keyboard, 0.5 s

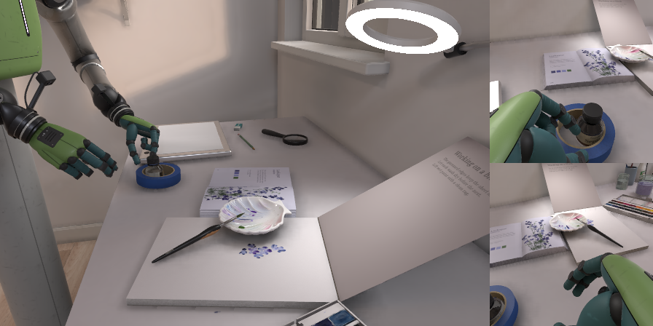R -314 284 706, 37 80 47, 79 -1 -61, 42, tips 15 18 125, 24 75 126, 6 75 125, -10 40 66, -22 39 59. L -272 332 871, 9 78 -62, -100 7 -5, 10, tips 18 -29 125, 21 -64 127, 6 -45 63, -10 -43 56, -22 -42 51. Camera 385, -1 37 93, 100 3 0

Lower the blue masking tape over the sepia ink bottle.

R> d57 r3 w55 k9 q8 j7 x1 index 0 -1 0 L> d31 r1 w3 k10 q2 j3 z5 thumb -2 1 0 index -5 -1 0 middle 0 0 8 ring 0 2 6 little 0 1 5
